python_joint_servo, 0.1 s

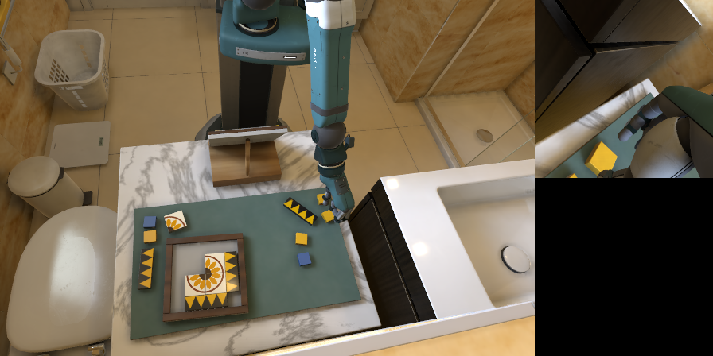R joints -22 44 108 -10 -6, 588 230 53, 4 -5 -100, 89 45 1, 25, tips 15 19 124, 15 74 125, 6 44 74. Torso joints 571. Base. Camera 936 -12 822, -49 7 -87, -1 100 9
arm.servo_j([-0.391, 0.759, 1.891, -0.171, -0.099])
arm.gripper.move(0.025)
arm.move_thumb(0.015, 0.019, 0.124)
arm.move_index(0.015, 0.074, 0.125)
arm.move_middle(0.006, 0.044, 0.074)
torso.move(0.571)
base.move(0.000, 0.000, 0.000)

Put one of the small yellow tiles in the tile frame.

arm.servo_j([-0.390, 0.803, 1.880, -0.204, -0.099])
arm.gripper.move(0.024)
arm.move_thumb(0.015, 0.020, 0.124)
arm.move_middle(0.006, 0.044, 0.073)
